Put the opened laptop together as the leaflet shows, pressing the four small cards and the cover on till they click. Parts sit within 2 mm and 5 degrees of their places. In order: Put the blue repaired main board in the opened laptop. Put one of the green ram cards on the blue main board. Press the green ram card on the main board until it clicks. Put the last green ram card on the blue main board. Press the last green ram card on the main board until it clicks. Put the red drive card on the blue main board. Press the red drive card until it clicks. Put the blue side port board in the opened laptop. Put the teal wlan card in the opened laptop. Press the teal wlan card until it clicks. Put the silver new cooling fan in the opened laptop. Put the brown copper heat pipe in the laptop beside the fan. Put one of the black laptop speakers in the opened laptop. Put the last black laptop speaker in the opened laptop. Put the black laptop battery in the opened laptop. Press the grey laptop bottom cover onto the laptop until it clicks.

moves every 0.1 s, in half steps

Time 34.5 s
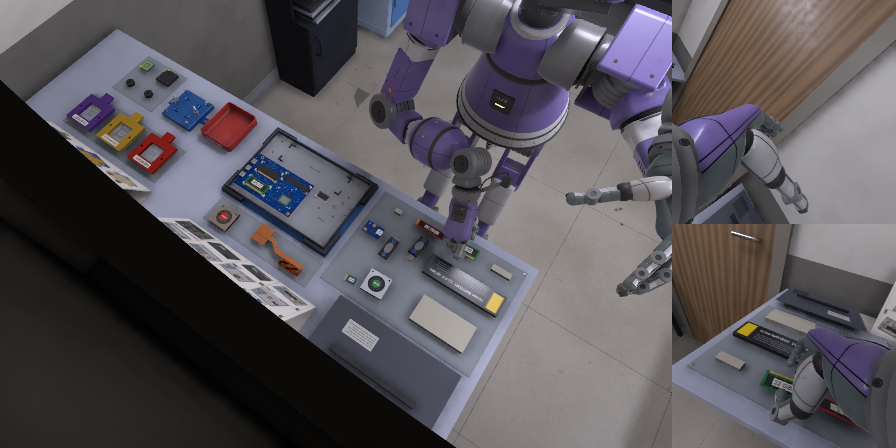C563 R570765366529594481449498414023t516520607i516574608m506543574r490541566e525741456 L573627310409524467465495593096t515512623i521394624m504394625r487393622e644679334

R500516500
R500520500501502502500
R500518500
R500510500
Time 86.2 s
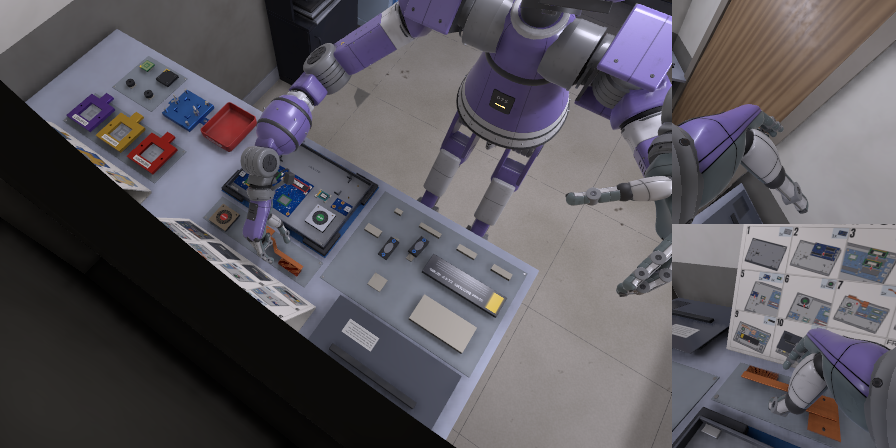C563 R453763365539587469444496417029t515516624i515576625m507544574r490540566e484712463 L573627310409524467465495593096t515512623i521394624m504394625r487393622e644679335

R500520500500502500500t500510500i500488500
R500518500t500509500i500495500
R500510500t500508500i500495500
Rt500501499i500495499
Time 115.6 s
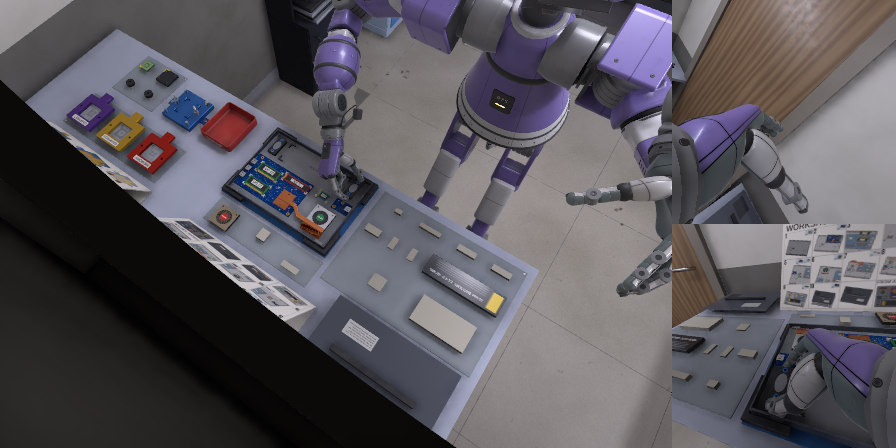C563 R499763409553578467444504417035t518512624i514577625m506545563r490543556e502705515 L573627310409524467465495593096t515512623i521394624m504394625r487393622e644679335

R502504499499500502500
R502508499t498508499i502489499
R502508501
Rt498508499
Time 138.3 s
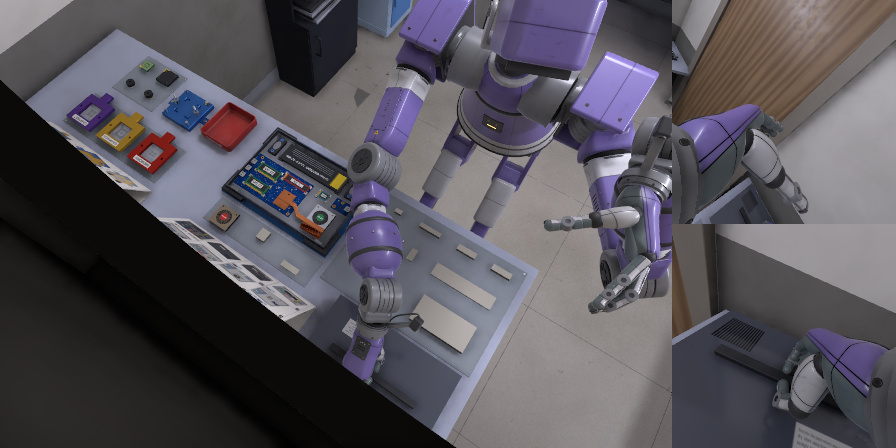C563 R509765290518597483443496418004t518532607i519559608m507544565r490542557e511718394 L573646310409525467465495593096t515512623i521394624m504394625r487393622e626702327

R506468507e476486505
R510468520e469498515
R521474536
R525482543
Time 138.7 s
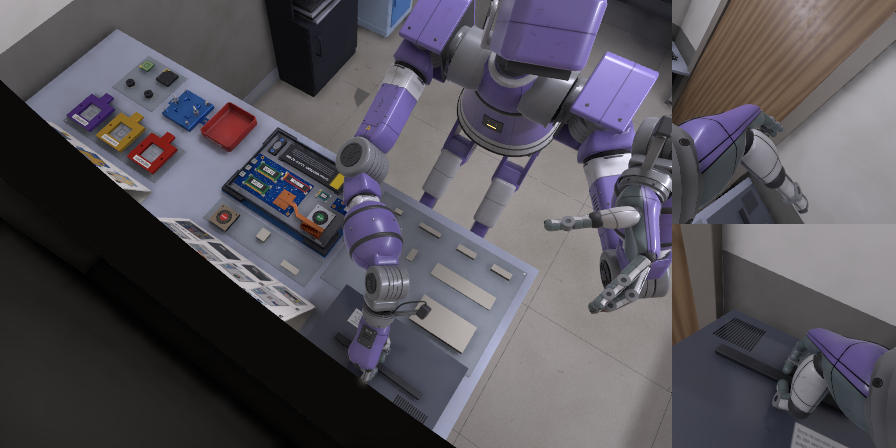C563 R513759295517597483443496418004t518532607i519559608m507545563r490542556e505717398 L573646310409525467465495593096t515512623i521394624m504394625r487393622e626702327

R524488541
R518492532 L500500500
R510496520
R505496509
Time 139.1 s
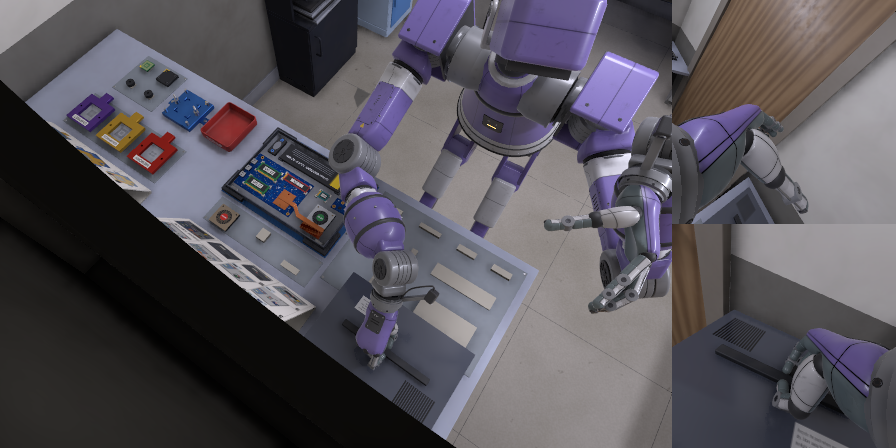C563 R516757301517597483443496418004t518532607i519559608m507545563r490542556e500721402 L573646310409524467465495593096t515512623i521394624m504394625r487393622e626702327

R503498503
hold
hold
hold
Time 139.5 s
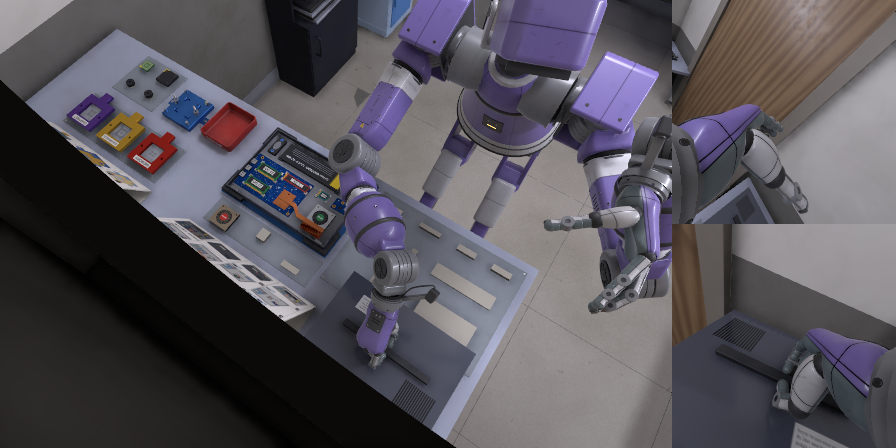C563 R516757302517597483443496418004t518532607i519559608m507545563r490542556e500721402 L573646310409525467465495593096t515512623i521394624m504394625r487393622e626702327

R504498507
R509496516
R515492531
R524488547
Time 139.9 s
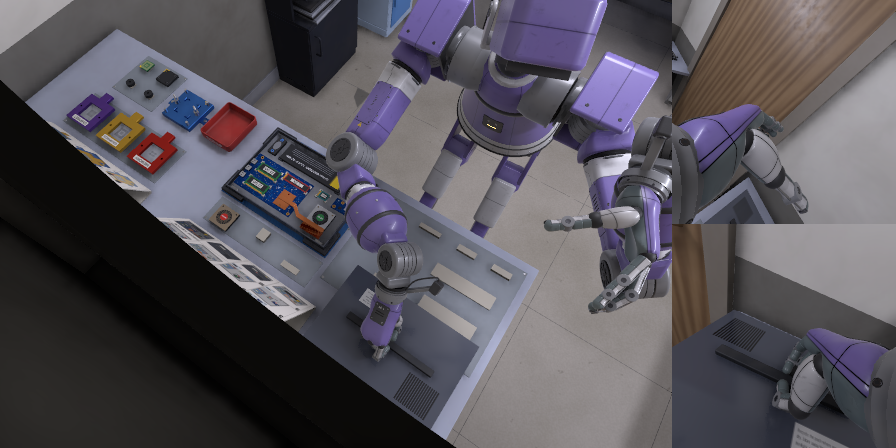C563 R519756307517597483443496418004t518532607i519559608m507545563r490542556e499722405 L573646310409524467465495593096t515512623i521394624m504394625r487393622e626702327

R531486562501498498500
R536484573e473514535
R538484579e474512533
R536484581e479514533
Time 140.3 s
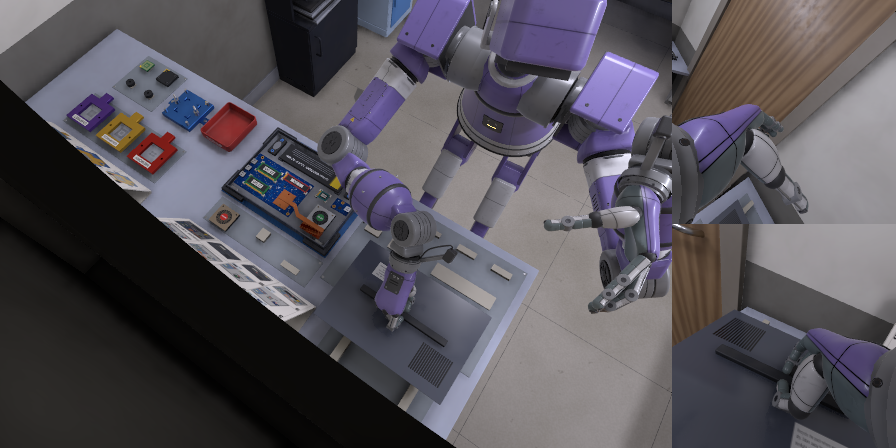C563 R527753323518597483444496418004t518532607i519559608m507545563r490542556e493726412 L573646310409525467465495593096t515512623i521394624m504394625r487393622e626702327

R527484584e477512536
R515486587e473510543
R497490588e468510553
R481494585e464506561
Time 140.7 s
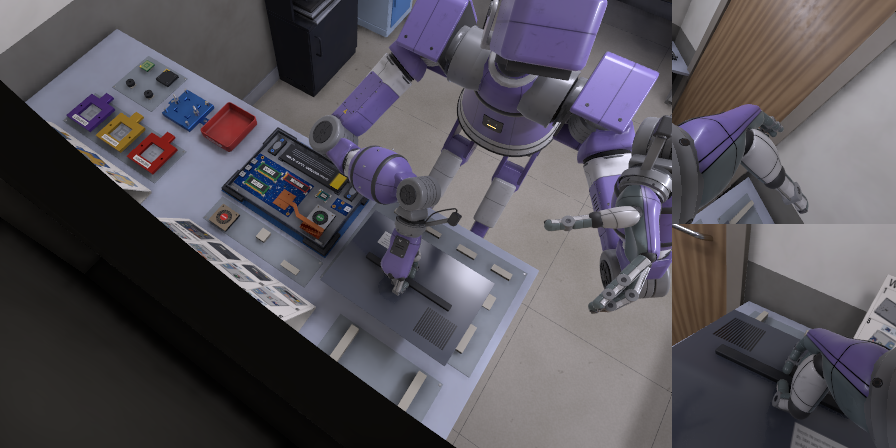C563 R529750341518597483444496418004t518532607i519559608m507545563r490542556e488729422 L573646310409524467465495593096t515512623i521394624m504394625r487393622e626702327

R466496583504498499500e458500571
R455498580e455492582
R445502575e456486590
R439504568e459480595
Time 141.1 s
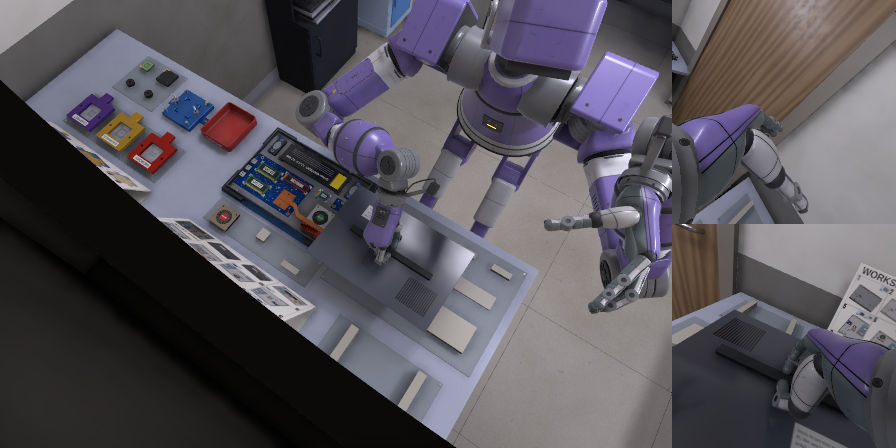C563 R519750358519597484444497417004t518532607i519559608m507545563r490542556e479728440 L573646310409524467465495593096t515512623i521394624m504394625r487393622e626702327

R437504562501500498500e464474596
R433504561e467466601
R433504561e474458603
R433502561e480448604
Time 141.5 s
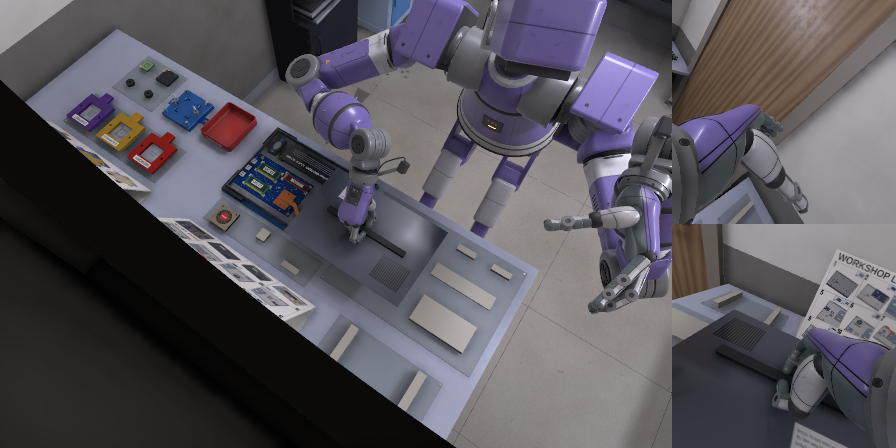C563 R505751372520597484444498417004t518532607i519559608m507545563r490542556e472721463 L573646310409524467465495593096t515512623i521394624m504394625r487393622e626702327

R434504561e488440601
R435504563
R434504561
R433504561
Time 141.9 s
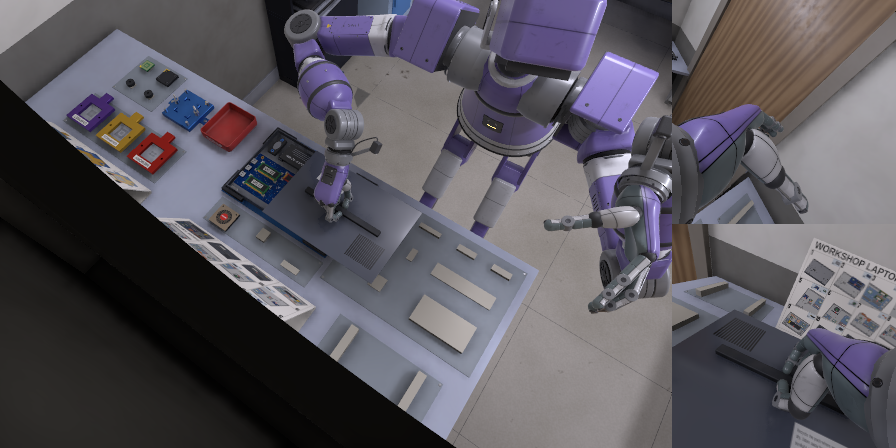C563 R492752384520597484444498417004t518532607i519559608m507545563r490542556e471706484 L573646310409524467465495593096t515512623i521394624m504394625r487393622e626702327

R433504561
R433504561500498500500t500508495i501492496r500501500
R434504561
R436506560
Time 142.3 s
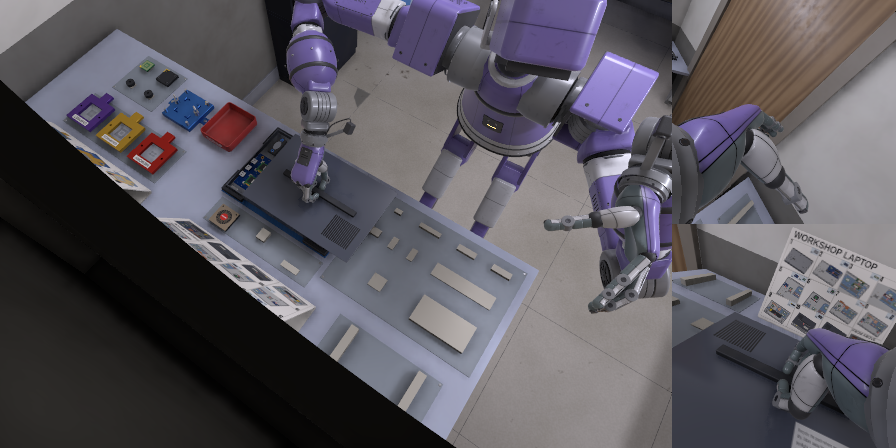C563 R478753398520597485445498417004t518533607i518559608m507545563r490543556e476687499 L573646310409524467465495593096t515512623i521394624m504394625r487393622e626702327

R434508561502500499500
R438512558
R450520544
R465526531
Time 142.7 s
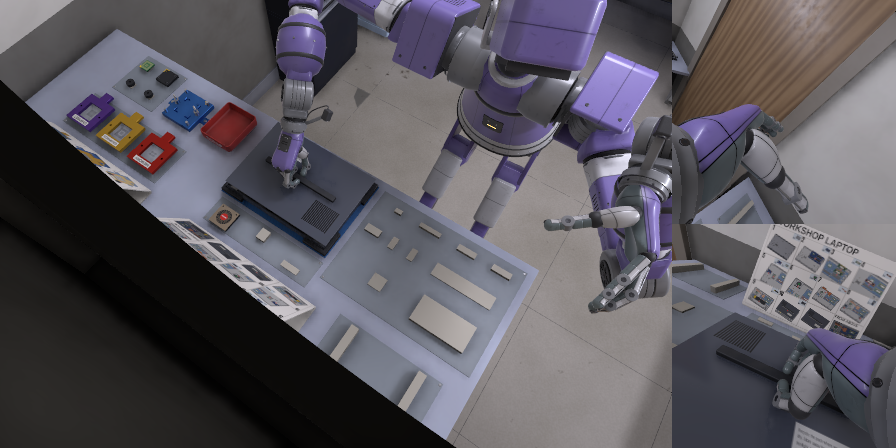C563 R464757411520597485445499416004t518533607i518559608m507545563r490543556e480676504 L573646310409525467465495593096t515512623i521394624m504394625r487393622e626702327

R484524515
R495520506
hold
hold
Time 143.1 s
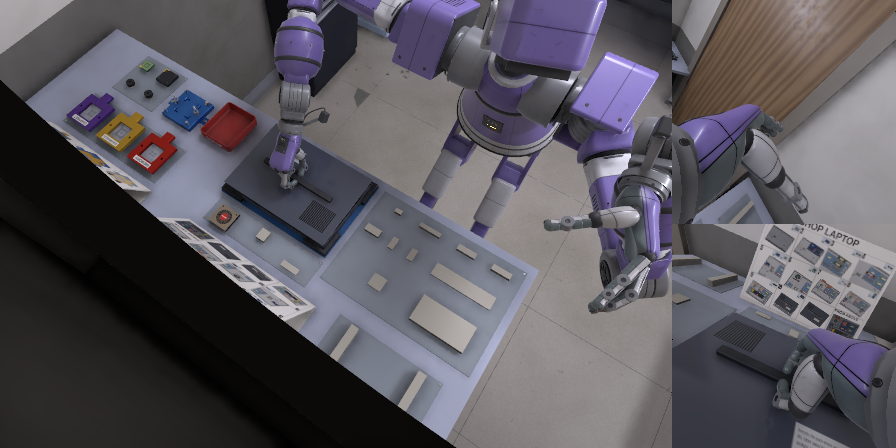C563 R463761413520597485445499416004t518533607i518559608m507545563r490543556e480677503 L573646310409525467465495593096t515512623i521394624m504394625r487393622e626702327

hold
R500500500498500501500
R500502500
R501504502496500499500
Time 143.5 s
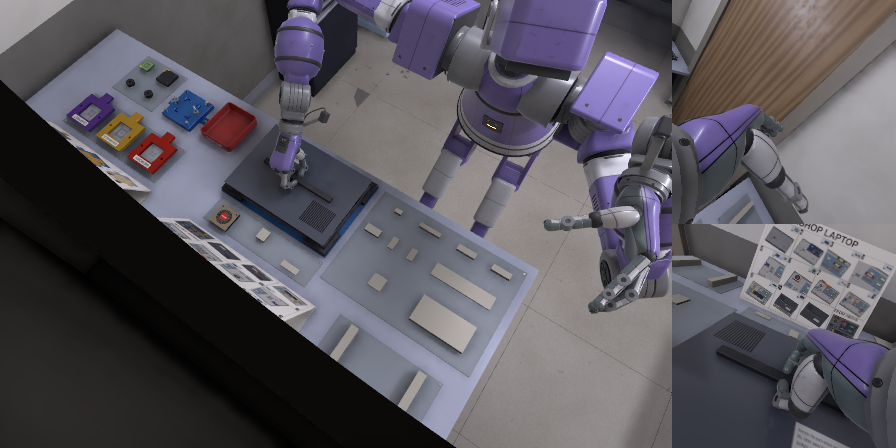C563 R463761413520597484445498416004t518533607i518559608m507545563r490543556e480677503 L573646310409525467465495593096t515512623i521394624m504394625r487393622e626702327

R502506501494500500500
R502512501
R502514499498500501500
R500516500498500501500
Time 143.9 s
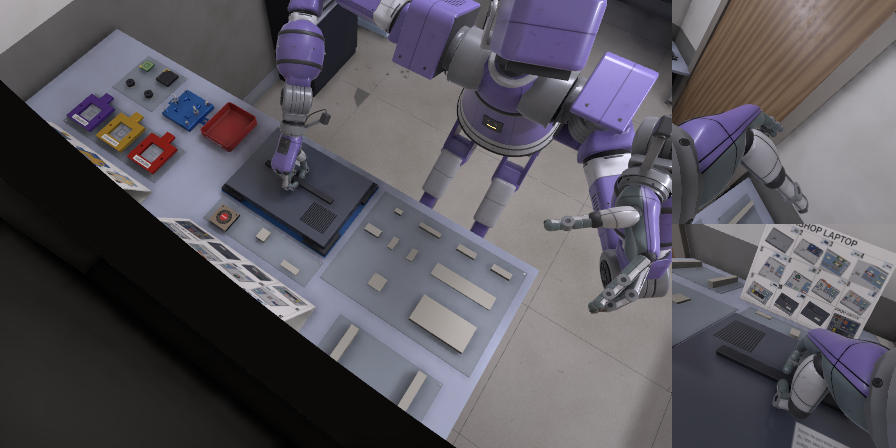C563 R463764413520596481445495417004t518533607i518559608m507545563r490543556e479678503 L573646310409525467465495593096t515512623i521394624m504394625r487393622e626702327

R499516498
R500516500
R500520500
R500524500
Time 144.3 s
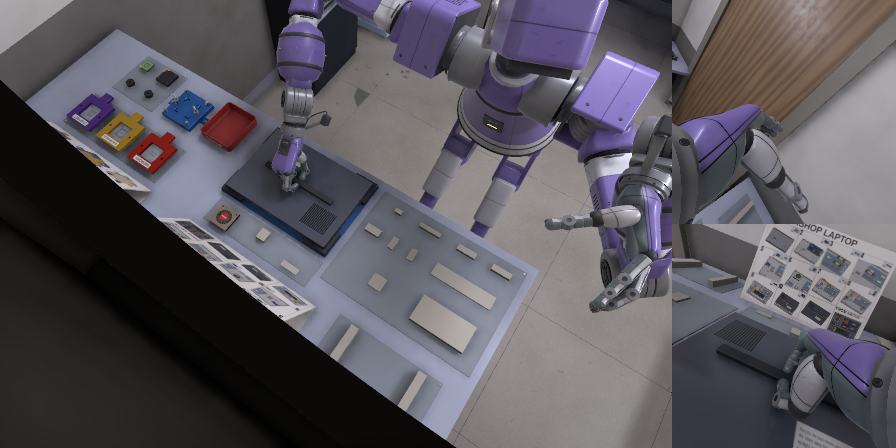C563 R464765413519596480445494417004t519533605i518560607m507545563r490543556e479679503 L573646310409524467465495593096t515512623i521394624m504394625r487393622e626702327

R498524501
hold
hold
R498522501
R498524501
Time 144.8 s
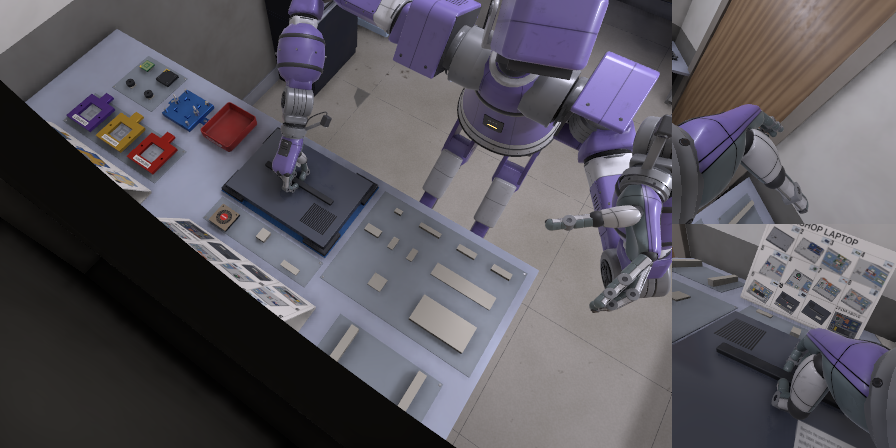C563 R464766413519596480445494417004t519533605i518560607m507545563r490543556e479680503 L574646310409524467465495593096t515512623i521394624m504394625r487393622e626702327

hold
hold
Rt499505499i501493498
R498518499t500502499i501497499
R499506498t500499500i500501500
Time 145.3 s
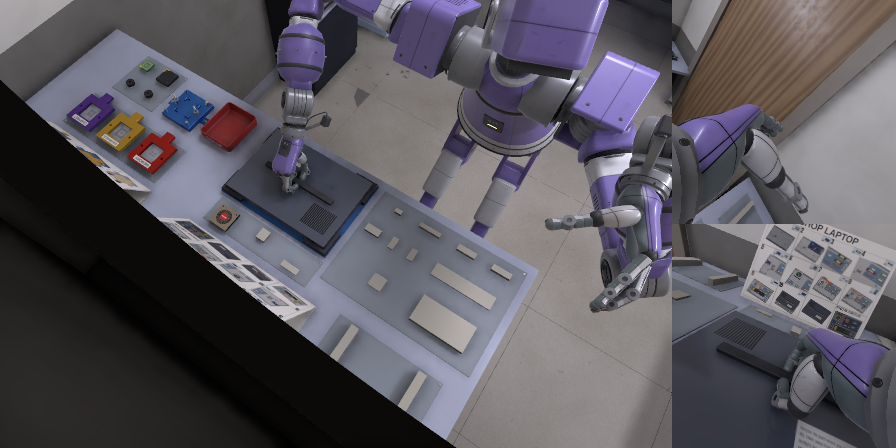C563 R464766413520596481445494417004t519533604i519561607m507545563r490543556e479680503 L573646310409524467465496593096t515512623i521394624m504394625r487393622e626702327

R499494498t500498500
R499482498t500497501i500502500
R499472498t500497501i500503500
R496458501497500497500t499494500i499507500m500500502r500499501e511472509
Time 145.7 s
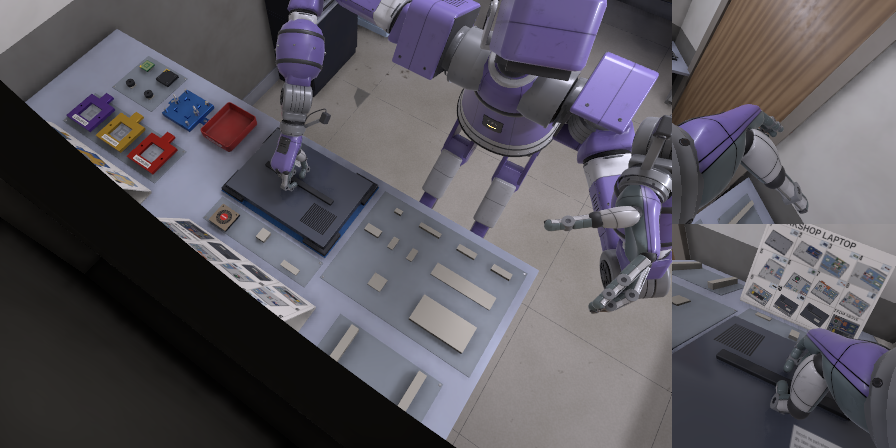C563 R463763412520596481445495417008t519530605i518563607m507545563r490543556e480677503 L573646310409524467465495593096t515512623i521394624m504394625r487393622e626702327

R495446504496500495500t498490501i498511500m500499506r500499505e513458509
R492444507495500491500t497488504i497514502m500498507r500497506e515458508
R488454510495500489500t496484511i498515509m500499507r500498506e517476516
R486458508492500488500t497490508m500500505r500499505
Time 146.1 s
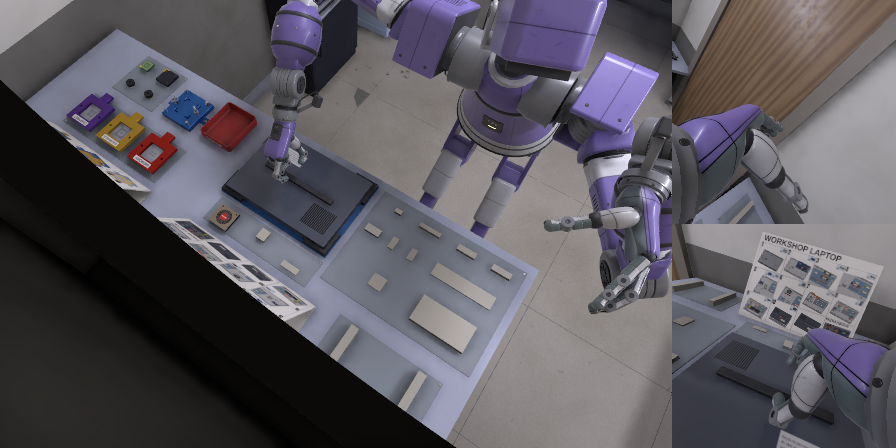C563 R462751414525594478445495417030t516516611i515579612m507543571r490540562e483670506 L573646309409525467465495593096t515512623i521394624m504394625r487393622e626703327

R484454509490498486500t498494504i500505505
R481444512488498481500t499498501r500500502
R477434515484498475500t501499500m500501501
R477434515484498473500
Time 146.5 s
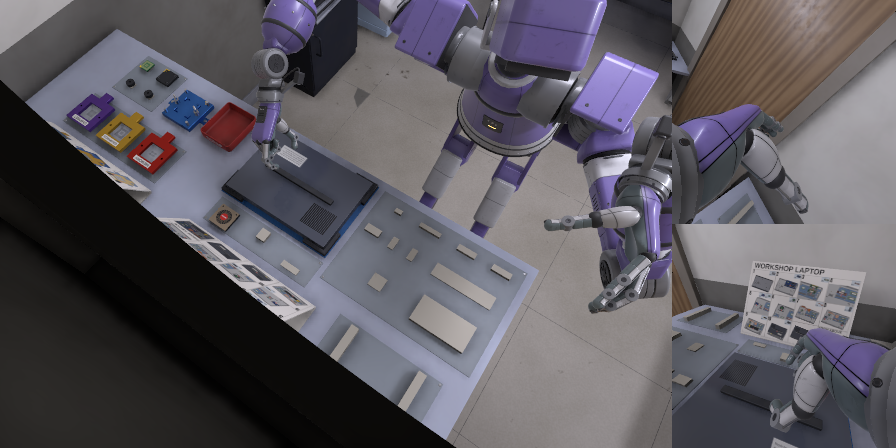C563 R457737417540586468445495417039t515509615i515584617m507544574r490540566e487673512 L573646310409524467465495593096t515512623i521394624m504394625r487393622e626702327

R481444512486498479500
R486462508491498484500
R491476505495498489500
R496490501
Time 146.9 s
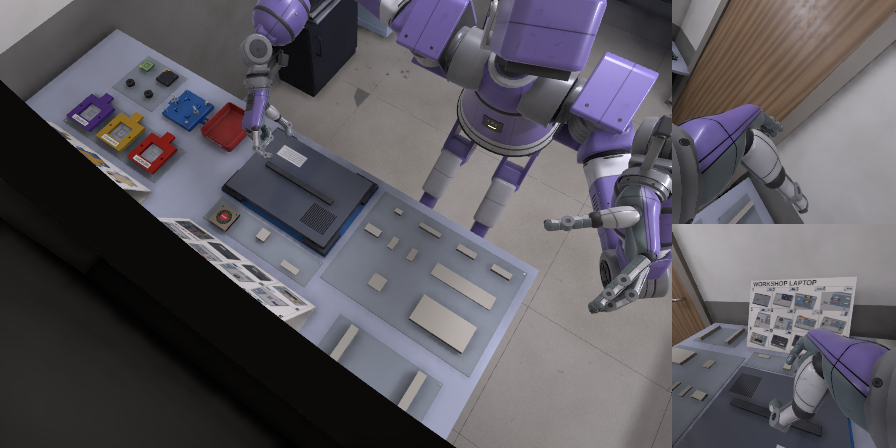C563 R455729418549579463445495416040t515509615i515584617m507544574r490540566e488675513 L573646310409525467465495593096t515512623i521394624m504394625r487393622e626702327

hold
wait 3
R498502501
hold
R500502500
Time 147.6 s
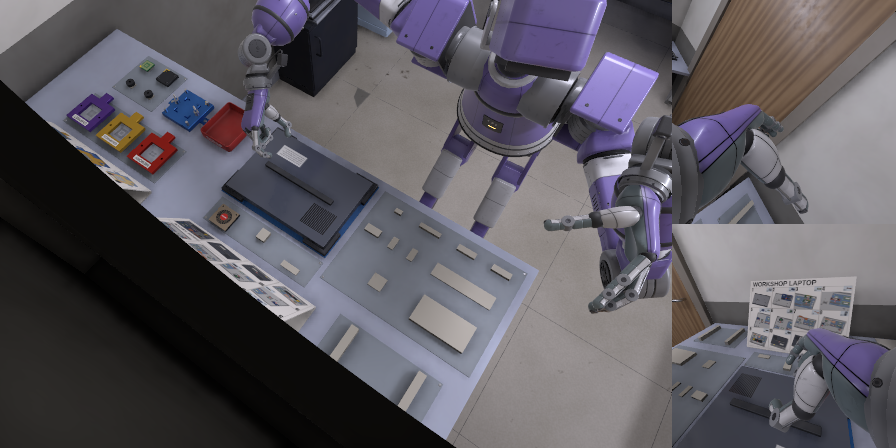C563 R455729418549579463445495416040t515509615i515584617m507544574r490540566e488675513 L573646310409525467465495593096t515512623i521394624m504394625r487393622e626702327

hold
hold
hold
hold
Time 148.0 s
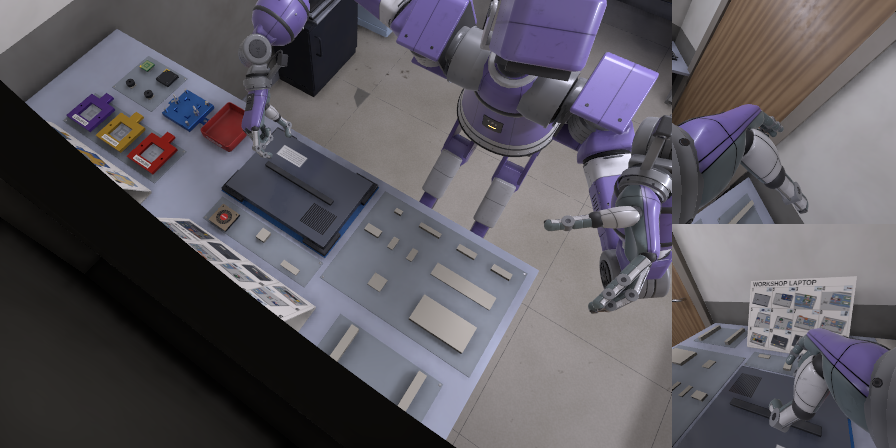C563 R455729418549579463445495416040t515509615i515584617m507544574r490540566e488675513 L573646310409525467465495593096t515512623i521394624m504394625r487393622e626702327

hold
hold
hold
hold
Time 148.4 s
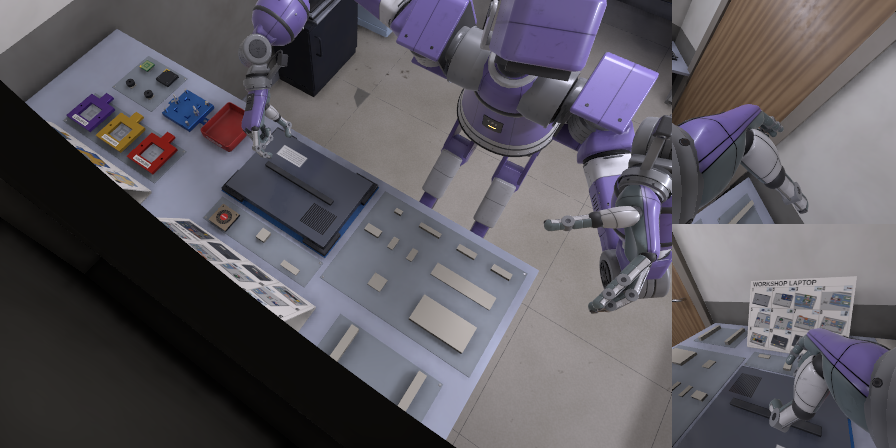C563 R455729418549579463445495416040t515509615i515584617m507544574r490540566e488675513 L573646310409525467465495593096t515512623i521394624m504394625r487393622e626702327

done
